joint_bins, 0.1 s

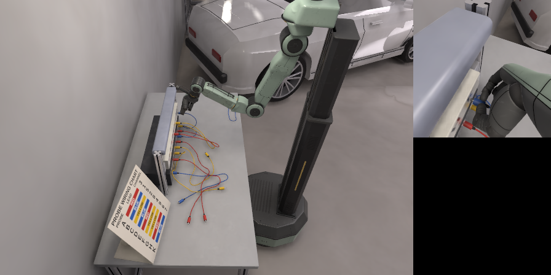R joints -8 13 104 -15 -96 87, 641 47 967, 28 41 -87, 27 -90 -34, 0, tips 24 42 129, 26 68 131, 8 54 75, -14 51 67. Torso joints 750. Base. Camera 145 1252 1977, 20 -70 -68, -97 -26 -1

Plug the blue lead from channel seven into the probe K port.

127 129 127 128 128 128 0 128 128 128 128 128 128 128 128 128 128 128 128 128 128 128 128
